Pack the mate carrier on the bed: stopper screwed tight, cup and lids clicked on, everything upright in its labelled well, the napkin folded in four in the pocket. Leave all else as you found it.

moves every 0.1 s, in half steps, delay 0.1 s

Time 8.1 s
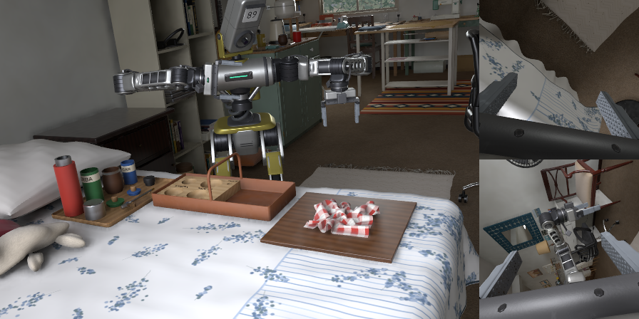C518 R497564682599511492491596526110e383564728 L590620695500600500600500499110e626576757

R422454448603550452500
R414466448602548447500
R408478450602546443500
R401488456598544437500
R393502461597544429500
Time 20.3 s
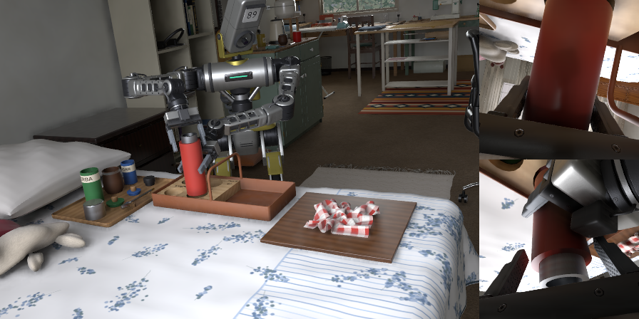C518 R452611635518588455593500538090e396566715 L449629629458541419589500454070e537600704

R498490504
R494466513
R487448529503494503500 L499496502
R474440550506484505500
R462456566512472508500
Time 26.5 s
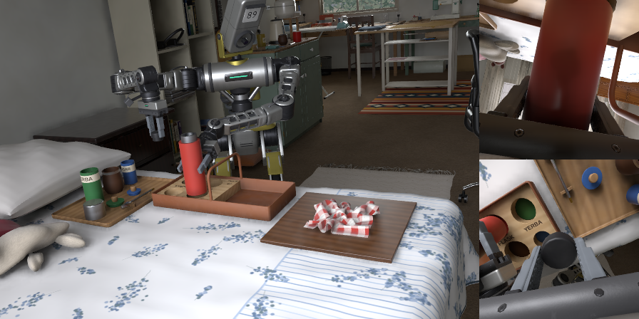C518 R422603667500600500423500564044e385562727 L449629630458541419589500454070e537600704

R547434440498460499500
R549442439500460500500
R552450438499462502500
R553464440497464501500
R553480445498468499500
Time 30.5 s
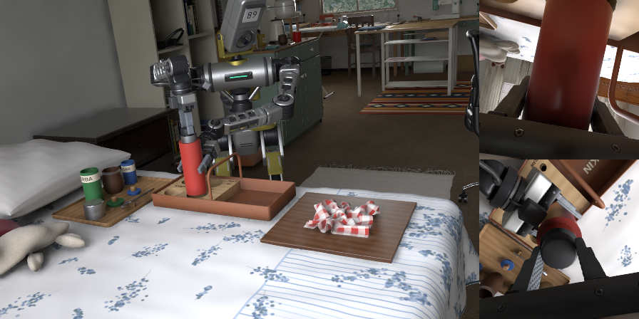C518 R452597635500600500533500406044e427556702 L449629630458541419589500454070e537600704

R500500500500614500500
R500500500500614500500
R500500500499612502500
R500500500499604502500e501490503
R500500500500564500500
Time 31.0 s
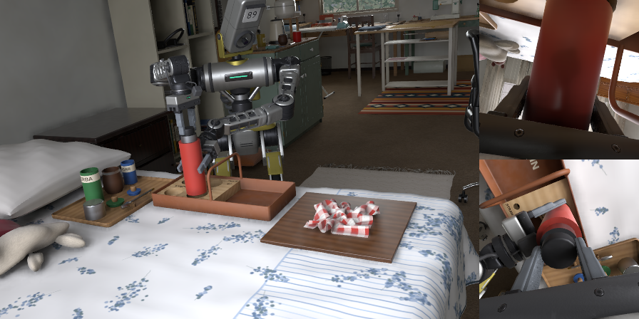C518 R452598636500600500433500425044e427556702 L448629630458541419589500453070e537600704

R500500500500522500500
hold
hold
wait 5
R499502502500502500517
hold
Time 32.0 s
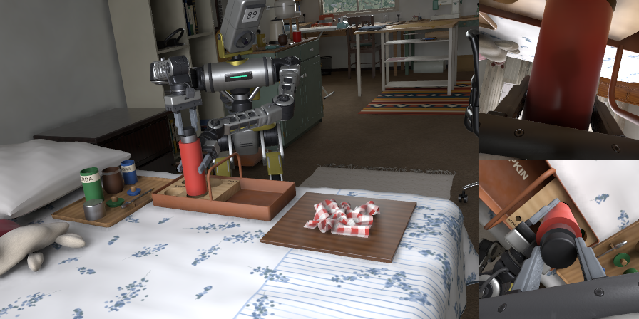C518 R452598636500600500420500440046e427554702 L449629630458541419589500454070e537600704

hold
hold
R500498500500474500500
R500498500500430500500
R502500501500402500500
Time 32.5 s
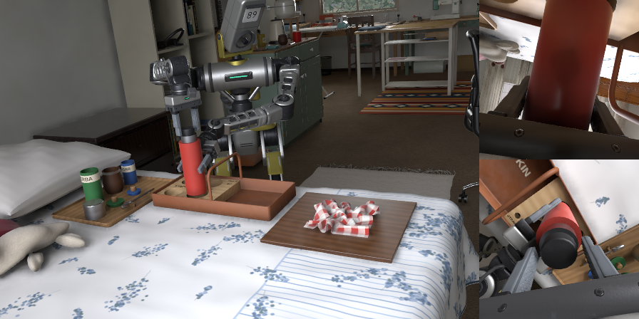C518 R452598636500600500430500428061e427555702 L449629630458541419589500454070e537600704

R502500501500394500500
R500500500498392499500
R500500500500392500500e499500502
R500500500500394500500
R500498500500392500500
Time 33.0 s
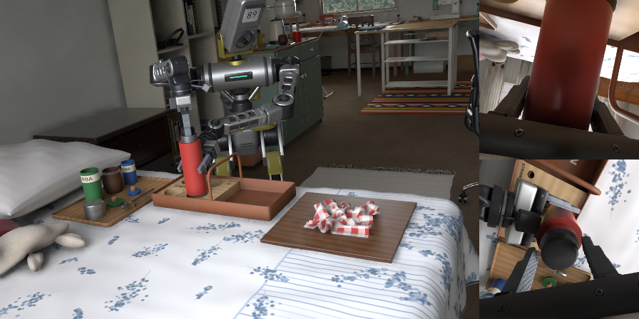C518 R452598636500600500524500403061e426556702 L449629630458541419589500454070e537600704

R500500500500392500500
R500500500500392500500e499500502
R500500500500392500500
R500498500500392500500
R502500501500392500500
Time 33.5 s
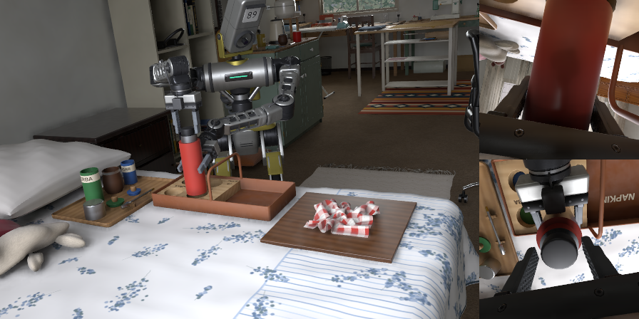C518 R452598636500600500598500481061e427557702 L449629630458541419589500454070e537600704

R500500500500394500500e498498504
R499500502500394500500
R500498500500392500500
R500500500500392500500
R500500500500392500500e499500502
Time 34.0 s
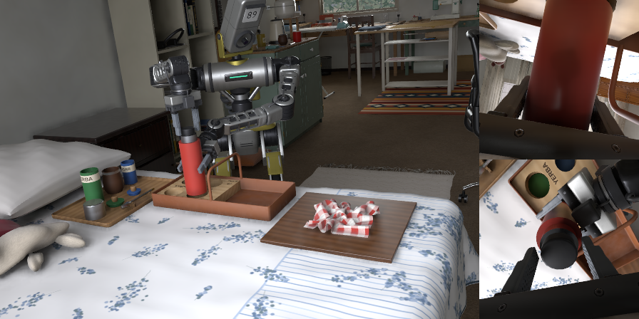C518 R452598636500600500567500574061e427557702 L449629630458541419589500454070e537600704

R500500500500392500500
R500500500500392500500
R502500501500392500500
R500500500500392500500e498496504
R500500500500392500500
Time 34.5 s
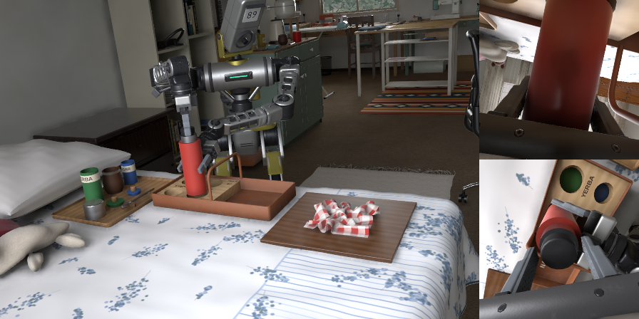C518 R452598636500600500480500598061e427558701 L449629630458541419589500454070e537600704

R500498500498392499500
R500500500498392499500
R499500502500394500500
R500500500500394500500
R500498500500392500500e501498503
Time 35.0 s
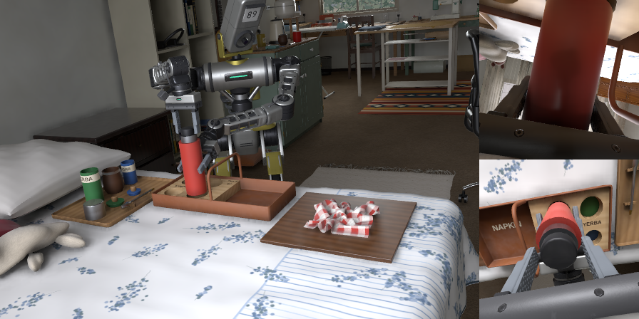C518 R452598636500600500406500534061e426558702 L449629630458541419589500454070e537600704

R500498500500416500500
R502498501500460500500
hold
hold
hold
R500500500500500500460
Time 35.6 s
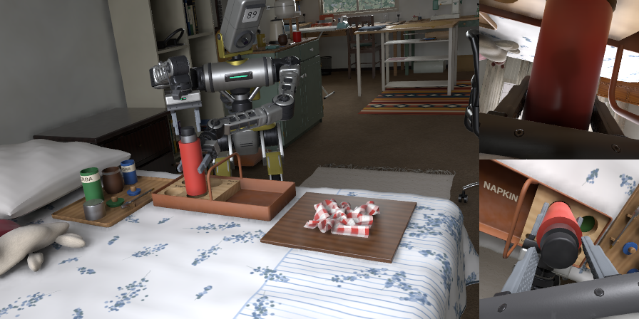C518 R452598636500600500401500486061e427558701 L449629630458541419589500454070e537600704

R500500500500500500460
R500500500500500500460
R500500500500500500490
R500500500500524500490
R500500500500568500490
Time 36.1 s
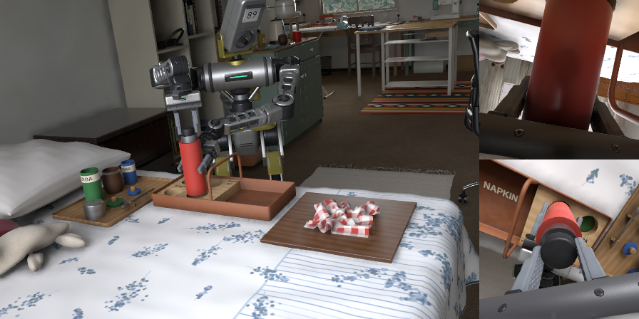C518 R452598636500600500401500488044e427558701 L449629630458541419589500454070e537600704

R500500500499598502500e498494504
R500500500499606502500
R500500500500608500500
R500500500500608500500
R499500502500606500500
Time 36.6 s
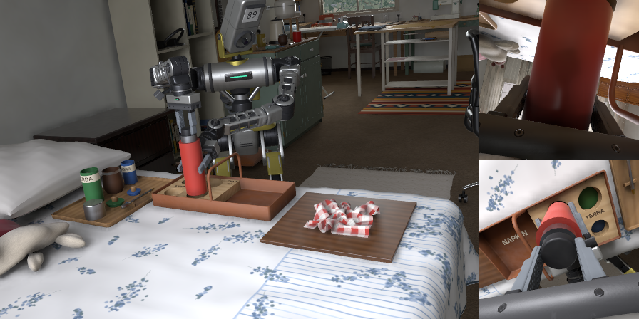C518 R452598636500600500439500579044e427558702 L449629630458541419589500454070e537600704

R499500502500606500500e497494501
R500500500500608500500
R500500500500608500500
R500500500502608501500
R500502500502608501500
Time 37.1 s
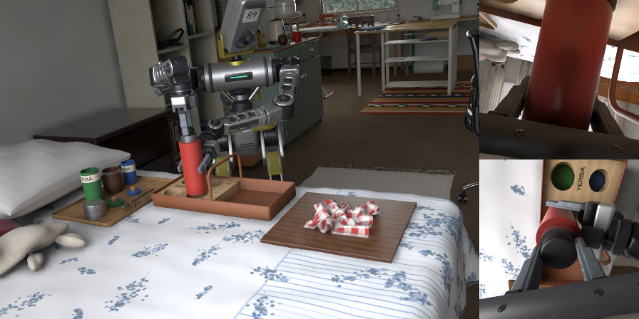C518 R452598636500600500536500593044e427558702 L448629630458541419589500453070e537600704

R500500500499606502500e499494502
R499500502499606502500
R499500502500608500500
R500500500500608500500
R500500500500608500500e499494502
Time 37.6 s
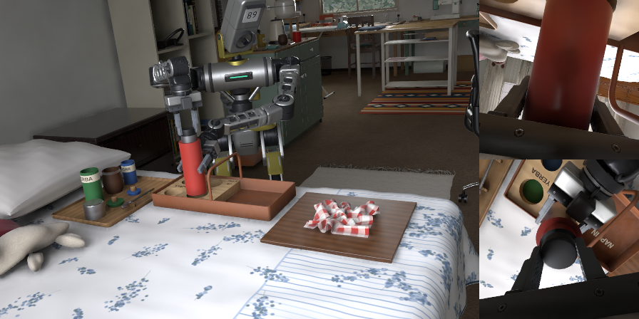C518 R452598636500600500596500528044e426557702 L449629630458541419589500453070e537600704

R500500500500608500500
R499500502500606500500
R500500500500606500500
R500500500500608500500e503496499
R500500500500608500500
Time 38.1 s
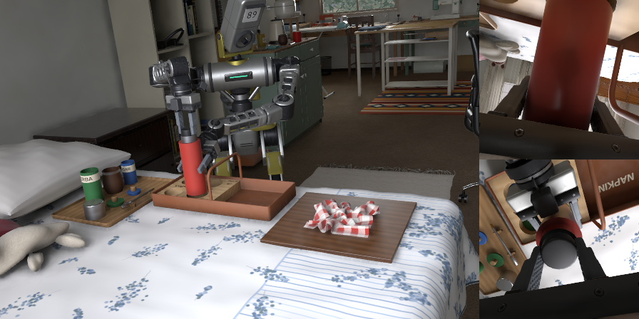C518 R452599636500600500574500432044e426557702 L449629630458541419589500454070e537600704

R500500500500606500500
R500500500500606500500
R502500501500608500500e498494504
R500500500500608500500
R500500500500608500500
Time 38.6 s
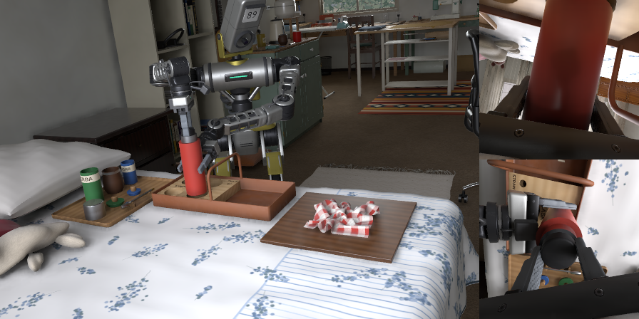C518 R452599636500600500480500402044e426556702 L449629630458541419589500454070e537600704

R500500500500608500500
R500500500500582500500e498496504
R500500500500538500500
R500500500500510500500
hold
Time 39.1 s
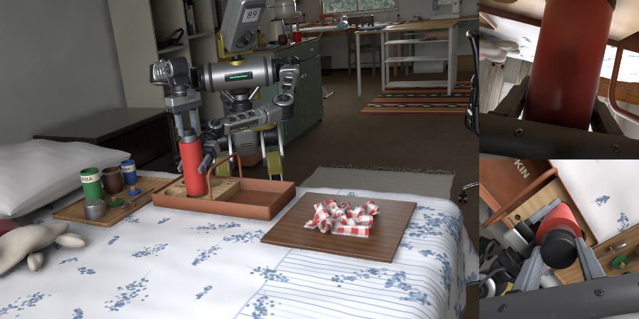C518 R452599636500600500423500437044e427555702 L449629630458541419589500454070e537600704

hold
R500500500500500500517
hold
hold
hold
R502500501500474500500
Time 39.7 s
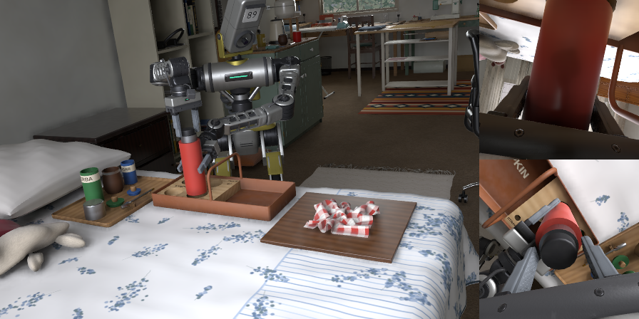C518 R452599635500600500422500437061e427555702 L449629630458541419589500454070e537600704

R501500503500432500500
R499500502500404500500
R498498499498394499500e497498501
R500498500498392499500
R500498500500392500500
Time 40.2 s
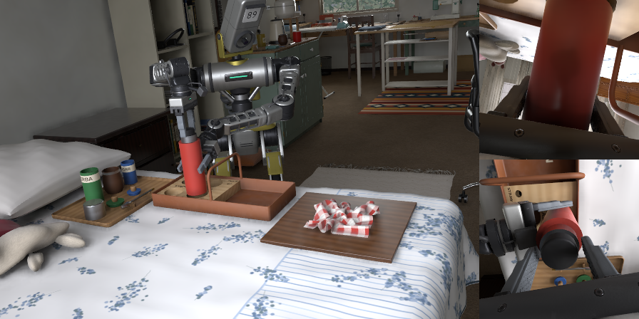C518 R452599636500600500476500403061e426556702 L449629630458541419589500454070e537600704

R500500500500394500500
R502500501500394500500
R500500500500392500500e502494501
R500500500500392500500
R500498500500394500500
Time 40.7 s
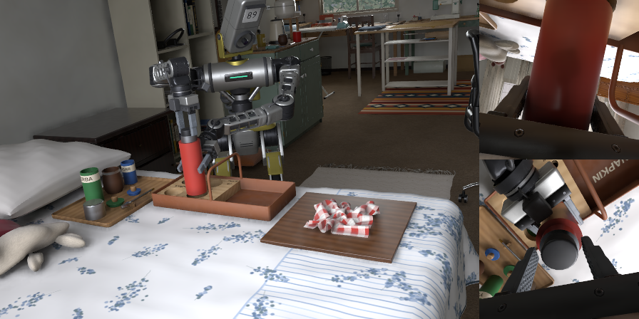C518 R452599636500600500571500430061e426556702 L449629630458541419589500454070e537600704

R500500500500394500500
R502500501500392500500
R499500502500392500500
R500500500500392500500e498498504
R500500500500394500500
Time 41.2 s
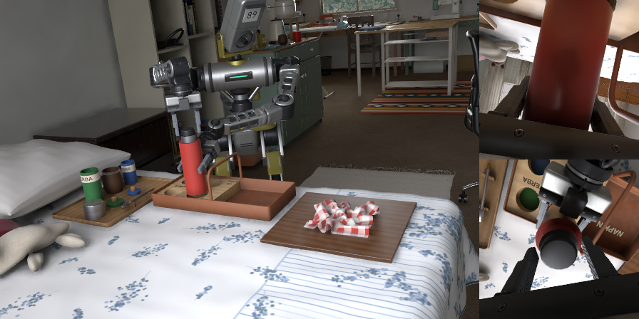C518 R452599636500600500597500524061e426558702 L449629630458541419589500454070e537600704

R502498501500394500500
R500500500500392500500
R500500500500416500500
R500500500500462500500
hold
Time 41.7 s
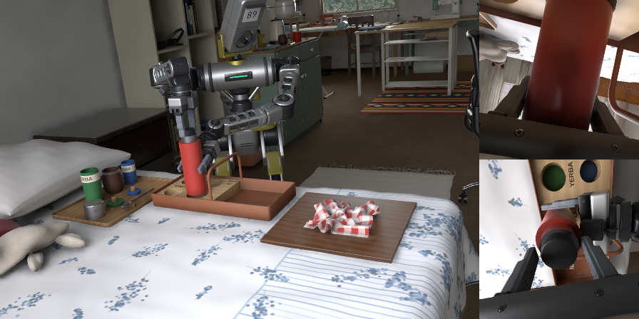C518 R452599636500600500536500593061e426558702 L449629630458541419589500454070e537600704

hold
R500500500498500499460
R500500500498500499460
R499498502500500500460
R500498500500500500490
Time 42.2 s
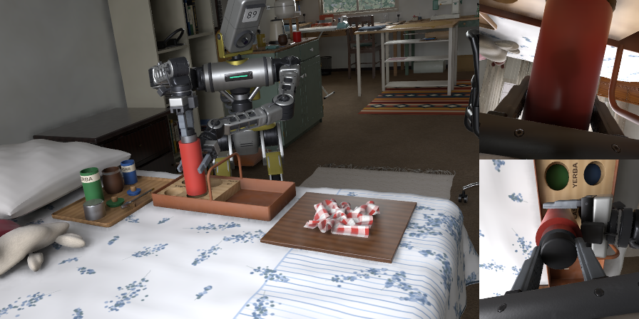C518 R452599636500600500533500595044e426558702 L449629630458541419589499454070e537600704

R500500500500508500490
R500500500500548500490e502492501
R500500500500590500500
R500498500500608500500
R500500500500610500500
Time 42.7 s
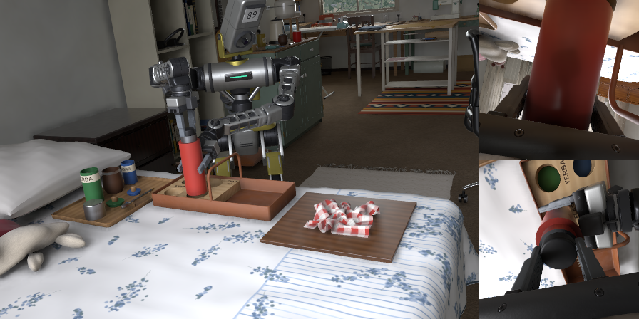C518 R452599636500600500564500577044e426557702 L449629630458541419589499453070e537600704

R500500500500612500500
R499500502500612500500e497492501
R500500500500612500500
R500500500500606500500
R502502501500570500490
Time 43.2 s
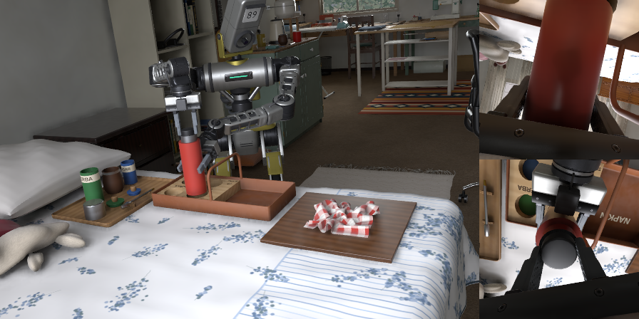C518 R451599636500600500599500485045e426557702 L448629630455540420587500451070e538600704

R500500500500532500490
R498500499500514500490
R500500500500508500490
hold
hold
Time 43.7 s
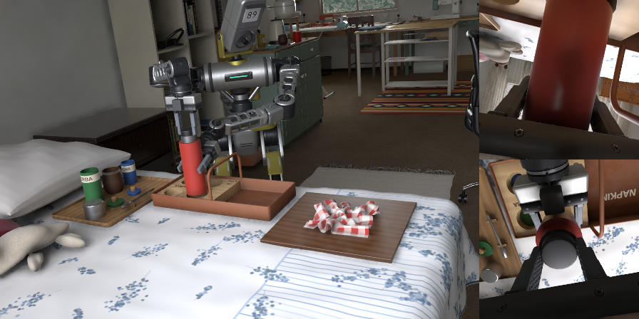C518 R452599636500600500590500457045e426557702 L448629630456541420587500451070e538600704

R500500500500506500540
R500500500500506500540
R500500500500504500540
R500500500500502500519
hold
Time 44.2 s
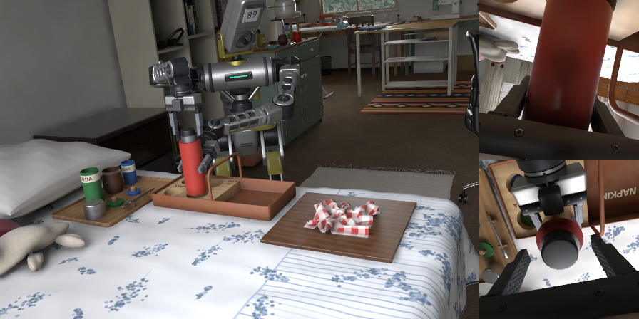C518 R452599636500600500589500455085e426557702 L449629629458541419589500454070e537600704

L499498502
hold
hold
R500494500
R495474502
R483454503497500501500
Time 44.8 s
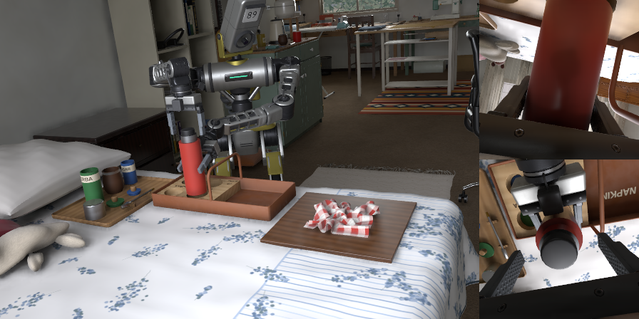C518 R451598636500600500589500455102e426556702 L449629630458541419589500454070e537600704

R447460505491502505500
R413480507486502507500e422484529
R397494509483502508500e409490538
R397502511483504510500
R396510508483504510500
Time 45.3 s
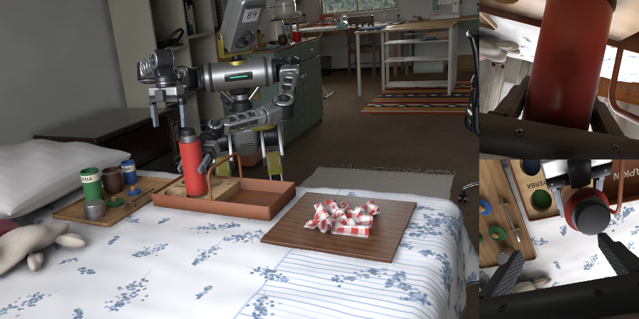C518 R435591637495599490589500454102e412552708 L448629630458541419589500454070e537600704

R396518508485502509500
R399528510485504509500
R406538510485504509500e438522547
R412552511487504510500e447522546
R416560511488506508500
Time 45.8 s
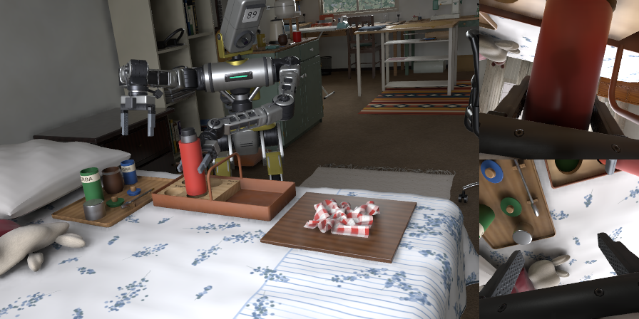C518 R407598639486596475587500451102e392557720 L449629630458541419589500454070e537600704

R425570510489506506500
R432576511490504507500
R434578510490504507500
R437578509490506507500
R437580509490506507500
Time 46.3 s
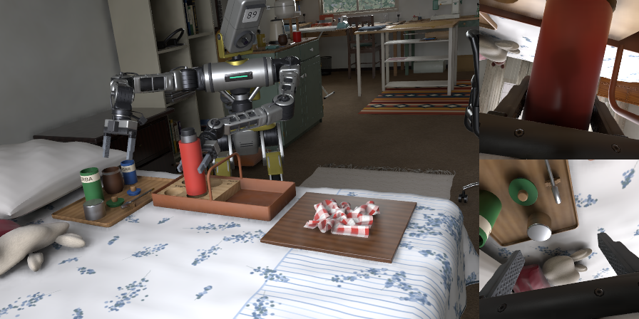C518 R386617642479592466585500447102e381567731 L449629630458541419589500454070e537600704

R440576511491506505500e486520522
R452560509494504504500
R464540506494502504500
R483520503
hold
